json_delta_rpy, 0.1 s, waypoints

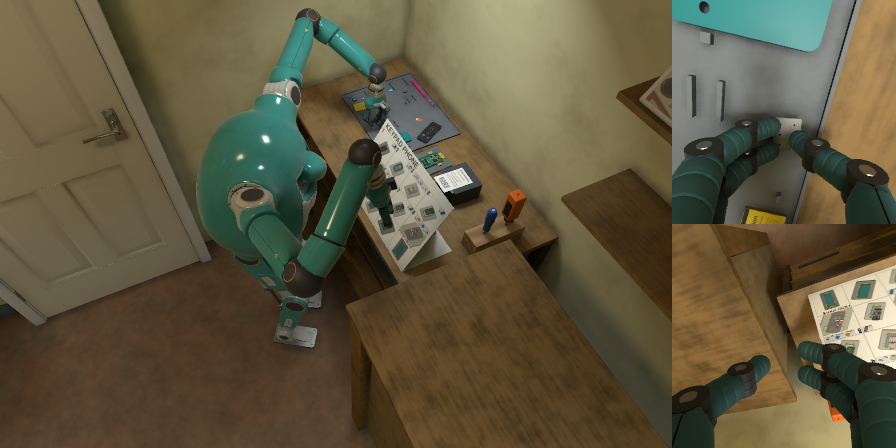R 391 -256 1236, 26 2 -97, -23 97 -4, 22, tips 0 -20 145, 12 19 146, -12 19 147. L 319 482 860, 0 1 -100, -79 -62 0, 6, tips 0 13 146, 12 -11 147, -12 -11 147. Base. Camera 379 -1019 2275, -9 57 -82, 99 11 -3

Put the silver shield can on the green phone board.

{"right": {"position": {"x": 0.5, "y": 0.5, "z": -0.1}, "rotation": {"roll": -0.4, "pitch": -0.1, "yaw": 0.1}, "thumb": {"thumb_x": 0.0, "thumb_y": 0.3, "thumb_z": 0.1}, "index": {"index_x": 0.0, "index_y": -0.6, "index_z": 0.2}, "middle": {"middle_x": 0.0, "middle_y": 0.3, "middle_z": 0.1}}, "left": {"position": {"x": 0.0, "y": 0.0, "z": 3.3}, "rotation": {"roll": -0.5, "pitch": 0.4, "yaw": -0.5}, "grip": 0.00, "thumb": {"thumb_x": 0.0, "thumb_y": -6.0, "thumb_z": -2.2}, "index": {"index_x": 0.0, "index_y": 5.3, "index_z": -2.1}, "middle": {"middle_x": 0.0, "middle_y": 3.8, "middle_z": -1.9}}, "base": {"forward": 0.2, "left": 0.0, "turn_left": 0.0}}
